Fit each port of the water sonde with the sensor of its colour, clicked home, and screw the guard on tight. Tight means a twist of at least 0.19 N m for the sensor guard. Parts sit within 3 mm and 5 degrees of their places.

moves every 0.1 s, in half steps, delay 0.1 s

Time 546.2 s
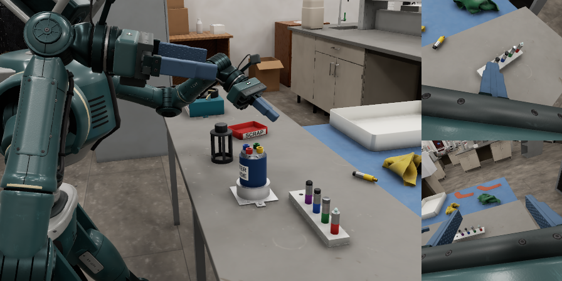C520 R501532404597520515514503401110e438586362 L540588515568556452442500418000e462594592

hold
L500500500500500500540
hold
hold
hold
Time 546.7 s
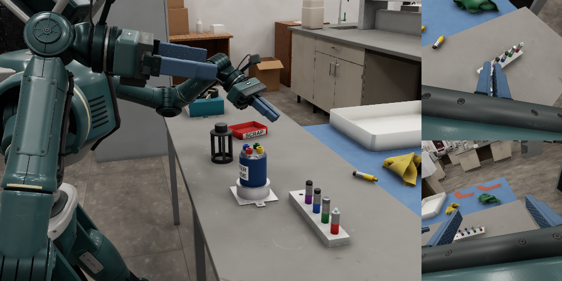C520 R501532404597520515514503401110e438586362 L540588515568556452442500418010e462594592

hold
hold
hold
hold
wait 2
L501500516493490510500
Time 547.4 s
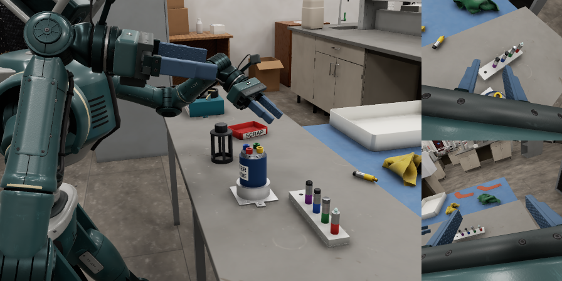C520 R501532404597520515514503401110e438586362 L540588515568556452442500418040e462594592

L500498533484480521500
L502496561481474526500
L503494582482474524500
L504494598482474524500
L506494602482474524500
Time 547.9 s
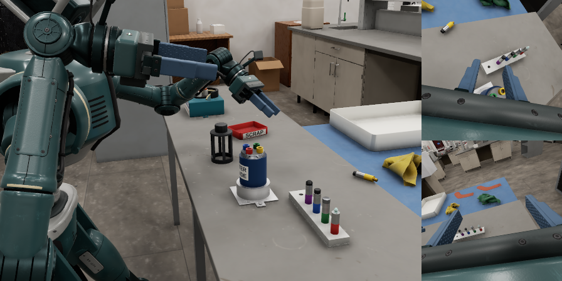C520 R501532404597520515514503401110e438586362 L541587526566561456458482411040e460594596

L505492604482472524500
L505492604483472522500
L505492604483472522500
L505494604483472522500
L503498602484472521500
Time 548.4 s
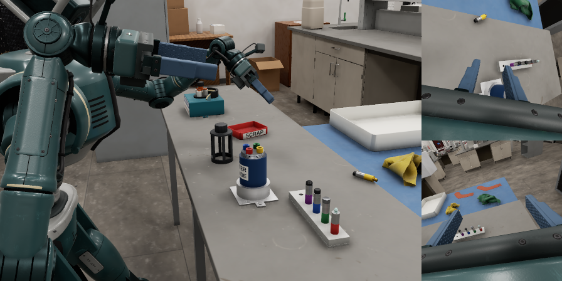C520 R501532404597520515514503401110e438586362 L542586553563568462486461409040e453589604

L505502604483470520500
L506510602484470518500
L506514602486470519500
L505518601486470519500
L505516604486468519500
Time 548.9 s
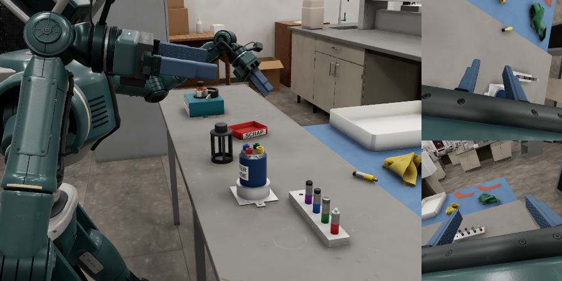C520 R501532404597520515514503401110e438586362 L543587580559574467518448417040e448585609

L503518602486468519500
L505516601486468519500
L504516598487466518500
L504516591487466518500
L503514570488466516500
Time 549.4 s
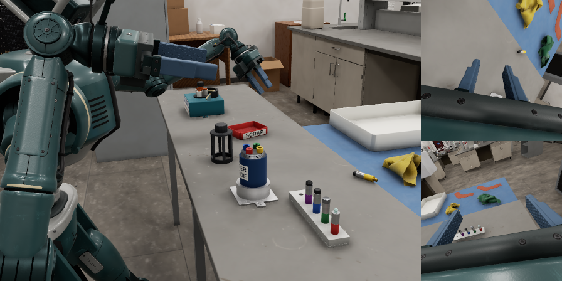C520 R501532404597520515514503401110e438586362 L544591607555579473550443434040e448581611

L501508546485462516500
L502504521471446518500
L501502508456426522500e512506491
L500500500448416523500
L498500499446414525500
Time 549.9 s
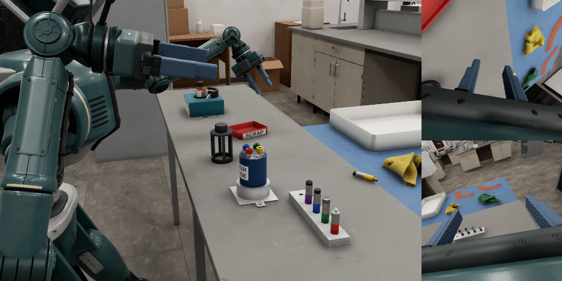C520 R501532404597520515514503401110e438586362 L545593618552583478580444478040e451578610

L500500500446412525500
L501500498446412525500
L501500498445412524500
L500500500446414522500
L500500500454426521500
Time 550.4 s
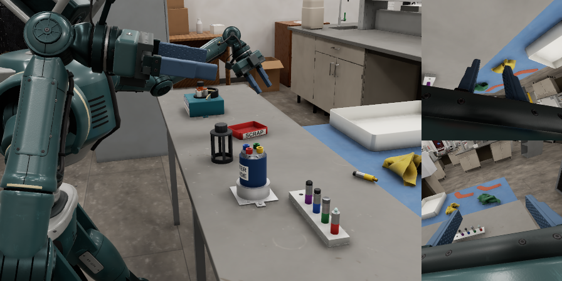C520 R501532404597520515514503401110e438586362 L545593618551583478572473564040e452580609

L500500500465444516500
L500500500478468509500
hold
hold
hold
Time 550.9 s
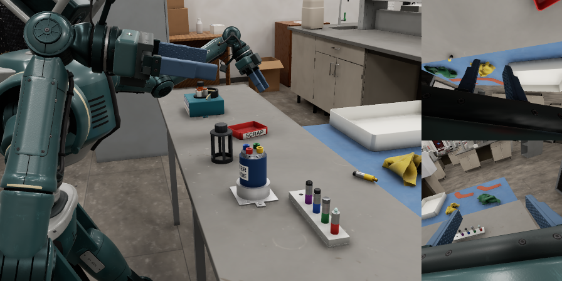C520 R501532404597520515514503401110e438586362 L545593618552583478539500592040e453581608

B500500499
B502499492
B505498478
B509496461
B513494447
B516492437
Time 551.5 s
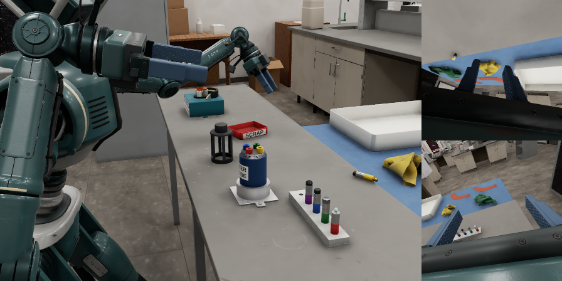C520 R498531398598520509508503400110e432586360 L554593609550583474545500589040e461581604

B517492430
B517491427
B517492429
B516492434
B513494443
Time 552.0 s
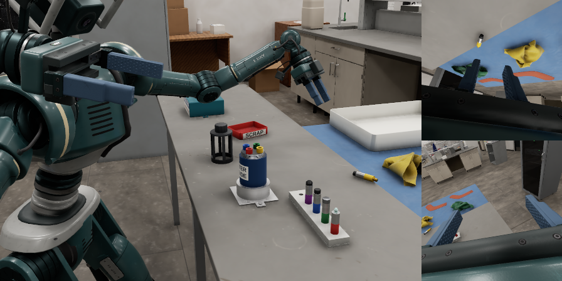C520 R482532373597520485484503401110e408586352 L588593563542583463566500575040e497581582

B510495455
B507497471
B503498487
hold
hold
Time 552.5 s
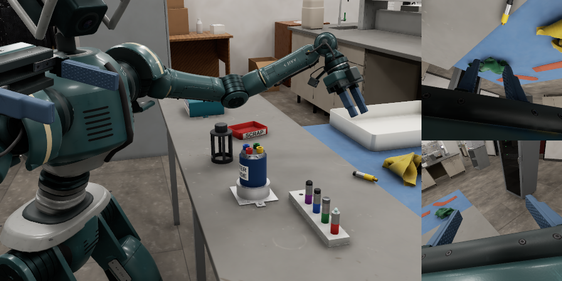C520 R469532361593520471470503405110e394586351 L602593534536583458576500565040e514581565

hold
hold
hold
hold
L503516500
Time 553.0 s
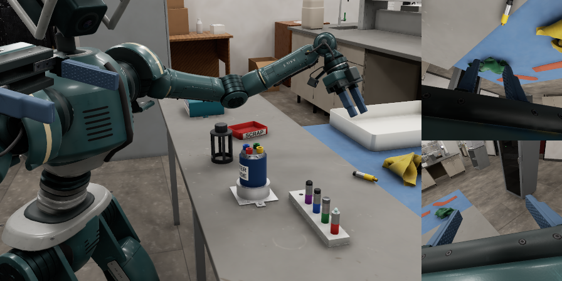C520 R469532361594520471470503405110e394586351 L601593535537583457576500566040e514581566

L507536500
L513566500
L518588499500498500500
L520604497
L518606499
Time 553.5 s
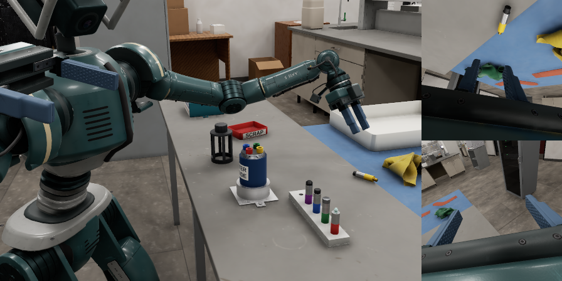C520 R469532361594520471470503405110e394586351 L604608534537583458575500566040e513585565

L516596499
L510584500
L504560501
L502536501
L500514500
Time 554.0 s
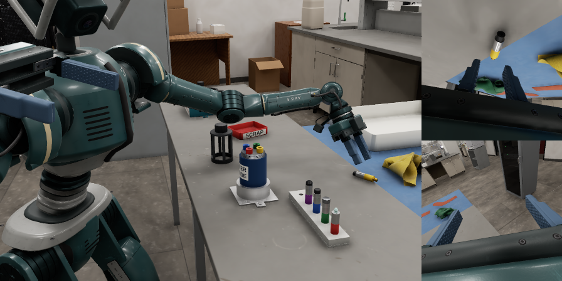C520 R469532361594520471470503405110e394586351 L607630534537583457575500566040e512592561

hold
L500500500
hold
L502500501500498500494
L499508504
L496518509
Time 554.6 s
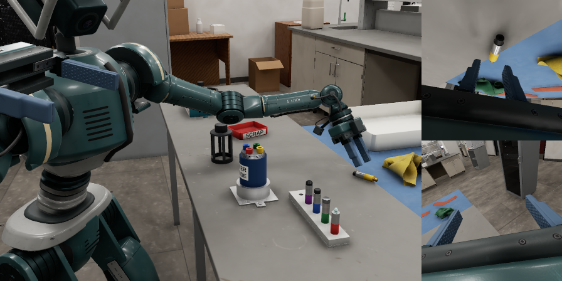C520 R469532361594520471470503405110e394586351 L607631534537583458575500566034e512592561

L496528512500498500500
L498532513
L498532506
L499528502
L500520500
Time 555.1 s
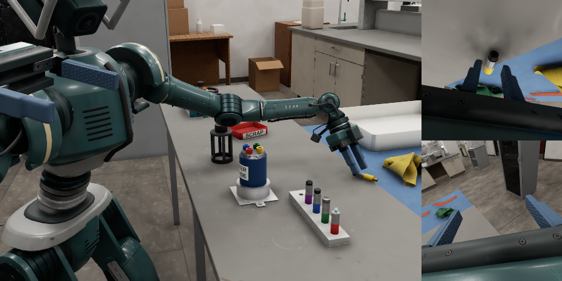C520 R469532361594520471470503405110e394586351 L606638537538583458574500567034e510594561

L500512500
L500506500
hold
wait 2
L500500500500500500466
hold
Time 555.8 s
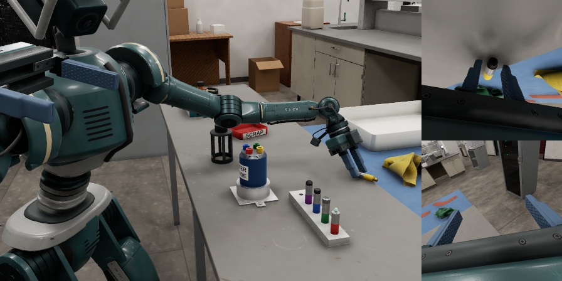C520 R469532361594520471470503405110e394586351 L606641537538583458574500567034e510595561

hold
hold
hold
hold
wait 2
L500494500
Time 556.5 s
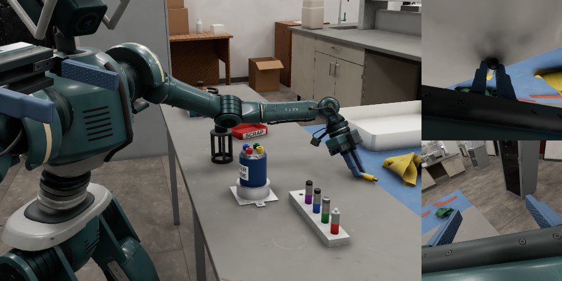C520 R469532361594520471470503405110e394586351 L606641537538583458574500567016e510595561

L500486500
L500470500
L498452499
L494430498505506496500
L487410498510520490500e497484520
